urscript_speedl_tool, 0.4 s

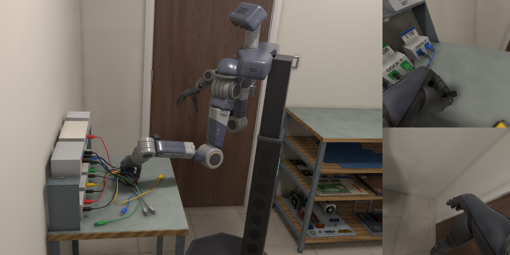R 33 700 2129, 0 100 0, -95 0 30, 96, tips 15 -12 123, 21 106 124, 4 106 125, -13 107 122, -28 104 102. L -183 813 1507, 18 93 32, 88 0 -47, 0, tips 15 -37 125, 16 -59 125, 7 -44 67, -9 -40 59, -21 -40 54. Base. Camera 834, 3 36 93, 100 -8 0

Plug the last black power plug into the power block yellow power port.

speedl(in_tool([0.000, 0.000, 0.000, 0.00, 0.00, 0.00]), a=5) # right
rq_move(0) # right
set_thumb([0.000, 0.000, 0.000]) # right
set_index([0.000, 0.000, 0.000]) # right
set_middle([0.000, 0.000, 0.000]) # right
set_ring([0.000, 0.000, 0.000]) # right
set_little([0.000, 0.000, 0.000]) # right
speedl(in_tool([0.004, 0.000, -0.008, 0.00, 0.00, 0.00]), a=5) # left
rq_move(255) # left
set_thumb([0.006, -0.040, -0.021]) # left
set_index([0.009, 0.039, -0.021]) # left
set_middle([0.000, 0.000, -0.008]) # left
set_ring([-0.002, -0.003, -0.004]) # left
set_little([-0.001, -0.002, -0.003]) # left
set_base([0.000, 0.000, 0.000])
